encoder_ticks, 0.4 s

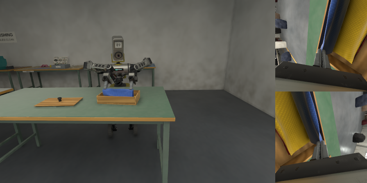R joints 106 17 -102 77 -118 75 -9, 644 -97 915, 69 -19 -70, 67 -19 72, 2. L joints 110 21 -116 64 -88 42 -57, 702 116 915, 69 -19 -70, -68 19 -71, 2. Torso joints 243. Base. Camera 1868 73 1230, -96 8 -28, 9 100 -3
3256,2242,882,2923,702,2904,1944,2,3305,2289,731,2776,1047,2527,1400,2,243,0,0,2048

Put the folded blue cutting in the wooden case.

3227,2247,913,2925,814,2947,1907,0,3290,2291,743,2776,1127,2648,1338,0,243,0,0,2048
